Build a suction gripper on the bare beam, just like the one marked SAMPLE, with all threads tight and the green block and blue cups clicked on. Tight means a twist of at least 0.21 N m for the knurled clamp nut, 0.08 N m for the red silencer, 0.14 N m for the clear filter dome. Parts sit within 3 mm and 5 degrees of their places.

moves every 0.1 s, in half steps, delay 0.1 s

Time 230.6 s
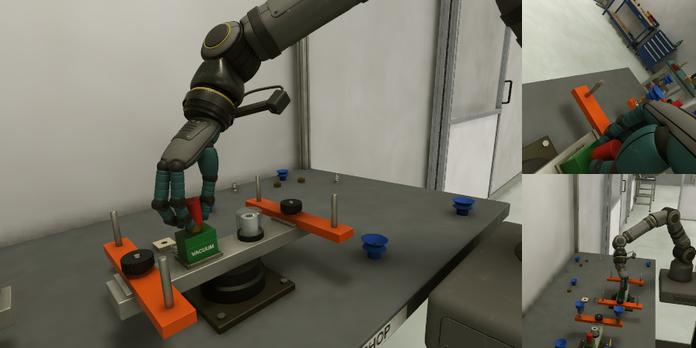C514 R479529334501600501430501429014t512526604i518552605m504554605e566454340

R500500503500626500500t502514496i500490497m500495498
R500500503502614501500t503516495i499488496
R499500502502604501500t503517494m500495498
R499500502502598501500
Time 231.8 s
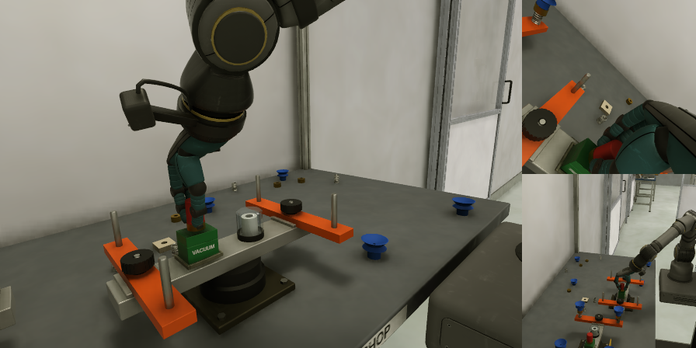C514 R478529334500600499463501593013t512527604i517552605m503554604e565459309

R502500504502638497500
R503500502502628497500
R503502502500606497500
R503502502500578497500
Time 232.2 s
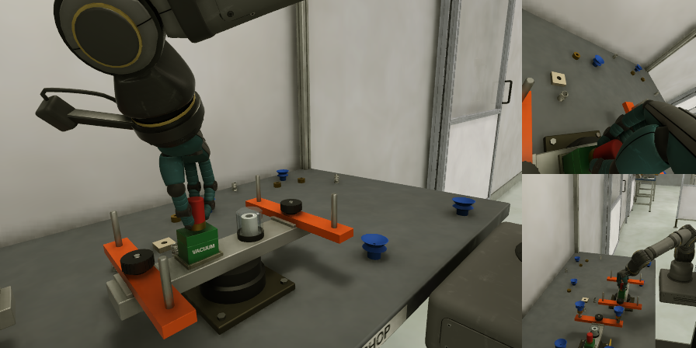C514 R478529334499600500534500594013t512527604i517552605m503554604e550474307

R503500502500544497500
hold
hold
R502500501500502500500
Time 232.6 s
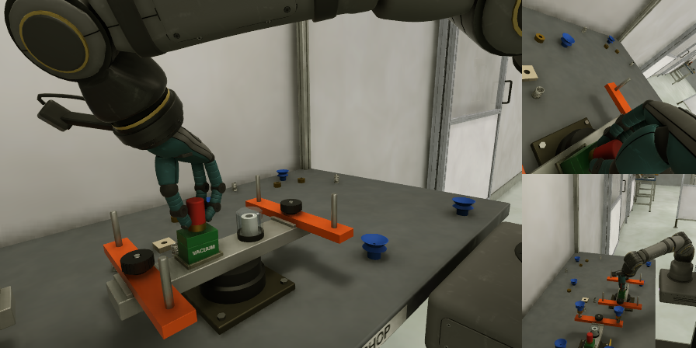C514 R478529334500600500551500586013t512527604i517552605m503554604e545479309

hold
hold
Rt502514496i500489497
Rt501506499i500496499m500498500
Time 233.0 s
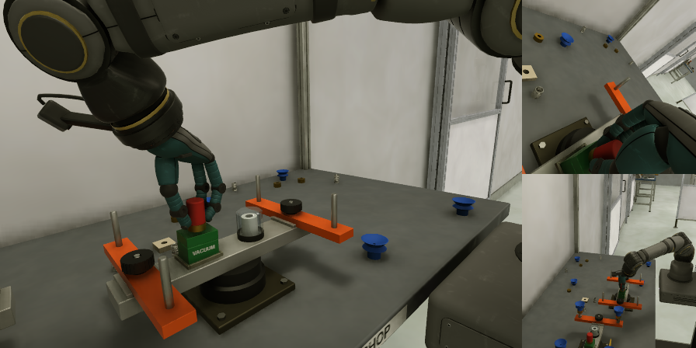C514 R478529334500600500552500585013t512527604i518552605m503554604e545479309

Rt500499500i500501500m500501500
R502500501500492500500
R502498501500456500500t500499500i499502500m500502500
R502498501500414500500t500498500i500502500m500503500
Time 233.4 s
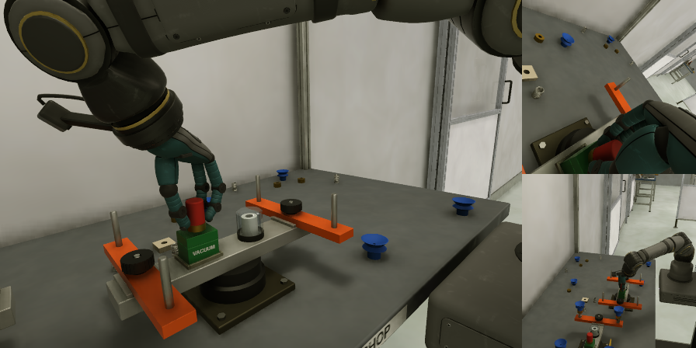C514 R478530334500600500547500588017t512525604i518554605m503555605e546478308

R502496501500380500500t500495500i500505500m500505500
R503498500500364500500t500494500i500505500
R501498498500360500500
R502500497500358500500i500502500
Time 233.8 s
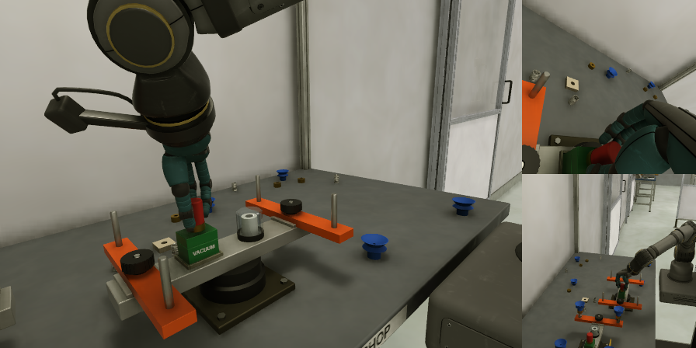C514 R478529334500600500481500598027t512519604i517559605m503560605e562462307

R502500497500360500500m501500501
R504500498500362500500
R503498500499372502500
R504498501499382502500
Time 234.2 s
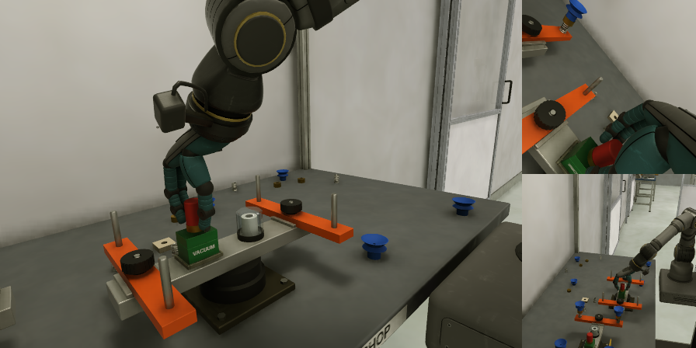C514 R478530334502600500418501557029t512519604i517560605m504560606e573452319

R503496502499392502500
R502496504499398502500
R501494506499402502500
R501494506499398502500
